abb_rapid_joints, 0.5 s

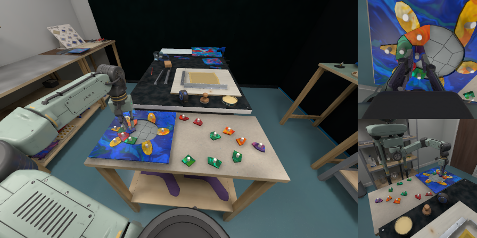R joints -82 106 87 94 -106 -92 -29, 668 290 57, 0 0 -100, 28 -96 0, 20. Torso joints 618. Base. Camera 239 7 494, 74 6 -67, 9 -100 0
MoveAbsJ [-81.8,106.4,86.8,93.9,-106.5,-92.0,-28.9], vmax, fine, tool0;
g_MoveTo 19.8;
Set_torso [617.9];
Set_base [0.0,0.0,0.0];

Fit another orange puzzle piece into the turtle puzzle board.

MoveAbsJ [-79.2,108.3,83.5,102.2,-109.1,-92.2,-29.3], vmax, fine, tool0;
g_MoveTo 26.9;
